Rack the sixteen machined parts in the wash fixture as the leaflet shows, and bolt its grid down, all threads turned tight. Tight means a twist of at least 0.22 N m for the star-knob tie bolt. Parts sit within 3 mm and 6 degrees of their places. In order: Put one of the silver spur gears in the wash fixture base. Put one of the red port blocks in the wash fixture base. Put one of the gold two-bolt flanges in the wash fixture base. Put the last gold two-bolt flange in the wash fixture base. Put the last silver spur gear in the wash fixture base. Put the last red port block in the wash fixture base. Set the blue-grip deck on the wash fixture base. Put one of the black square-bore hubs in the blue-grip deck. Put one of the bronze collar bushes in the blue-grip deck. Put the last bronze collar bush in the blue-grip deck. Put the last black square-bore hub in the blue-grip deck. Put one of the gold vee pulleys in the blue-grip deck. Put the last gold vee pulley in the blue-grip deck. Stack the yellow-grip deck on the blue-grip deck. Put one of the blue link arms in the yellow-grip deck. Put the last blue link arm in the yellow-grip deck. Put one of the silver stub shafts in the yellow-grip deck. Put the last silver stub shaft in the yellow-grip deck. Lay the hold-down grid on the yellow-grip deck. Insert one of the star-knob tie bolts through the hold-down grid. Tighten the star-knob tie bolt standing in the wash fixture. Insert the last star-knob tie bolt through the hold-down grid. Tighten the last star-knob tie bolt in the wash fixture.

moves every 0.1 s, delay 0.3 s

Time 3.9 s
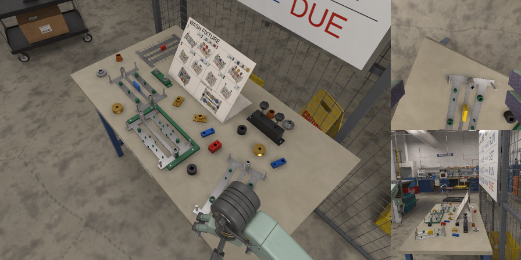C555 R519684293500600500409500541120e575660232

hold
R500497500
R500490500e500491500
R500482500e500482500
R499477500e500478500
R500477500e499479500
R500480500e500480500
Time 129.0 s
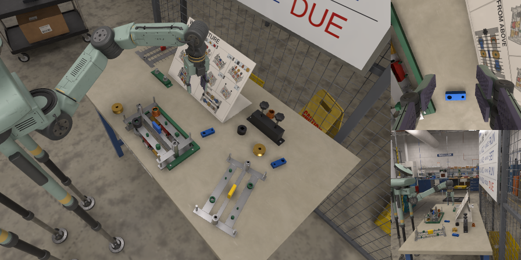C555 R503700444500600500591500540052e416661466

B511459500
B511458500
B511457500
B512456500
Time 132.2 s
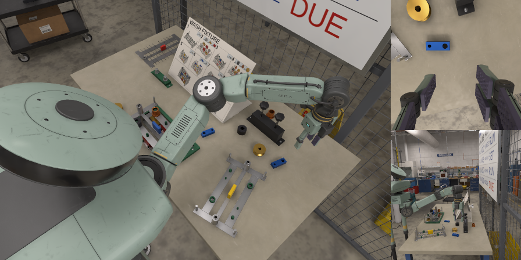C555 R597700379500600500591500540052e512661399

R492500553e486502510
R490501561
R489500565
R490500566e494505506
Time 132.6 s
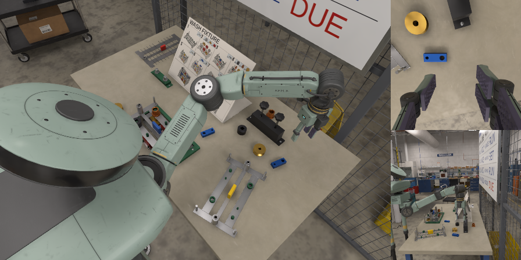C555 R595700389500600500592500540052e510662401

R490502565e498503503
R490506564e503506501
R492517557e505511501
R493528548
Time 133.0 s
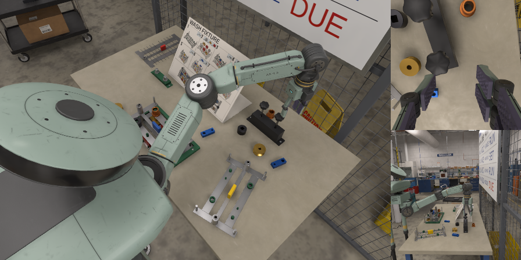C555 R591700418500600499591501540052e505664405

R495533531
R499532512
R501519502
hold
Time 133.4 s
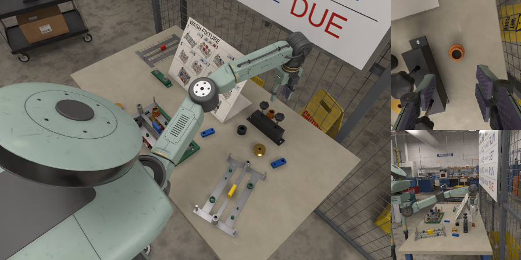C555 R587709441500600499591501541052e507669405

R500500500
hold
R500503500500500500493
R499514499
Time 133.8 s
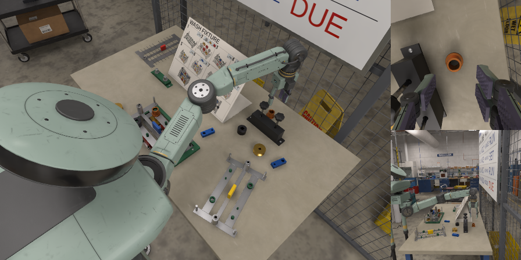C555 R587715443500600500591500540052e506674408

R498526499e491510507
R498533500e490512508
R498534500
R499531500
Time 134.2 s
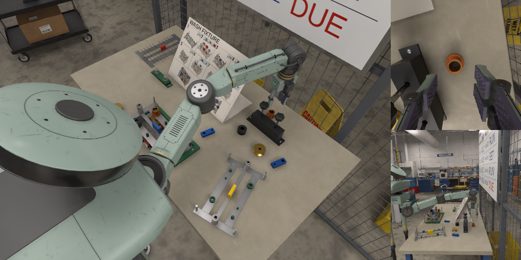C555 R586719443500600500591500540045e505675409

R500526499
R500514500
hold
hold
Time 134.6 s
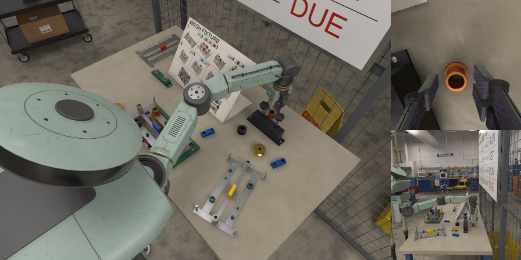C555 R586734443500600500591500540045e502682412

hold
R500500500500500500474
hold
hold
hold
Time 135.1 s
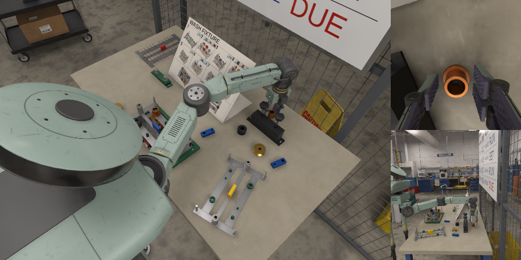C555 R586736443500600500591500540045e501684412

hold
hold
hold
hold
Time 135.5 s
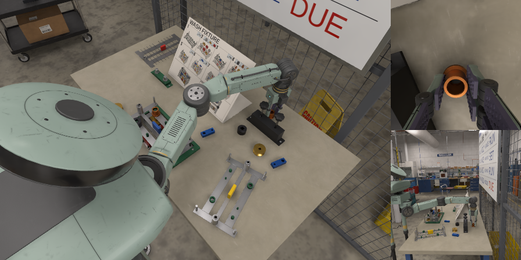C555 R586736443500600500591500540028e501684412

R500497500
R500483500
R500466500e503480494
R500450499
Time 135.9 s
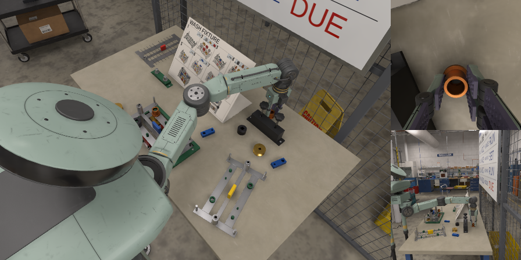C555 R586736443500600500591500540027e501684412

R499439499
R496438498
R491441497
R478452493e482474498
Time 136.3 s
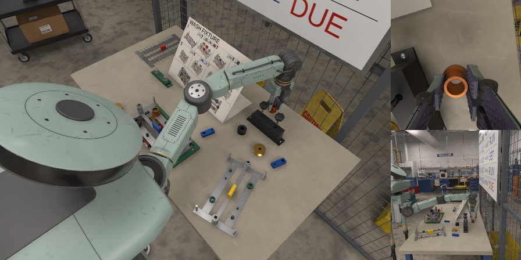C555 R586722443500600500591500541027e503676410

R464467490e459479510
R450481487e441485517
R441492483
R439499482
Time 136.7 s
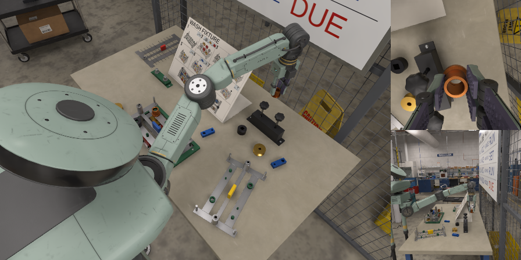C555 R581697441500600500591500540027e502665406

R438501481e433501508
R437501481e434499501
R437500481e437501496
R440500482e441504493
